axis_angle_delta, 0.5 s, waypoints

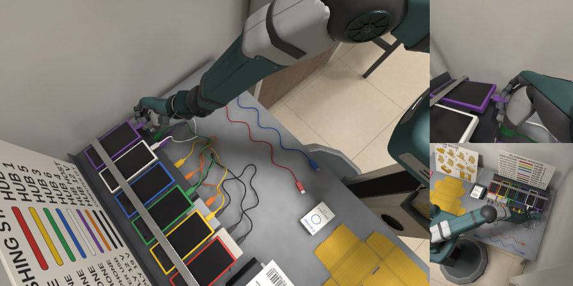R 586 529 105, 2 72 -69, 100 -3 0, 1, tips 18 36 106, 19 58 108, 7 45 63. Base. Camera 231 500 719, 27 -16 -95, -64 -77 -5

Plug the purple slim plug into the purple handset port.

position: 0.0 0.2 0.4; rotation: -0.58 -0.80 0.14 0.1; gripper: 0.0; thumb: 0.3 1.9 -1.1; index: 0.3 -1.7 -1.1; middle: 0.0 0.0 0.0
base: 0.0 0.0 0.0
